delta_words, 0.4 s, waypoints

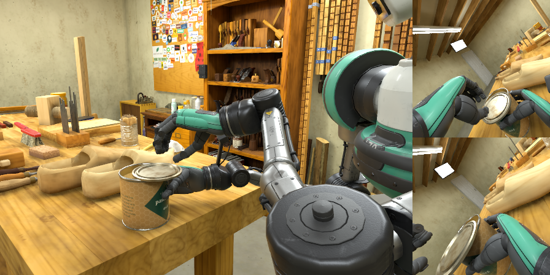R -131 282 660, -66 10 -74, -75 0 66, 96, tips 15 -12 123, 21 105 124, 4 104 125, -13 104 121, -28 96 107. L -72 185 621, -57 81 16, 77 59 -24, 18, tips 15 -30 124, 21 -63 126, 4 -64 125, -12 -64 121, -28 -66 109. Camera 355, 0 24 97, 100 0 0

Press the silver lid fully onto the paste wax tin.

R right 0 tipaway 0 close 9t500518504i500492503m500493500r500498500l500501500 L left 33 down 2 away 11 tipnear 4 ccw 3 tipright 16t500501501i500500500m500500501r500500500l500500500
